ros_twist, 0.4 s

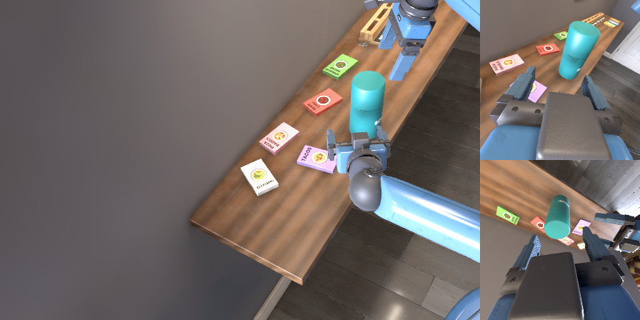R 540 -44 229, 24 9 -97, -74 67 -12, 86. L 531 92 111, 64 -69 -34, -73 -68 1, 94. Base. Camera 107 727 903, 54 -40 -74, -70 -70 -13

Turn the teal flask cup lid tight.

finished: true
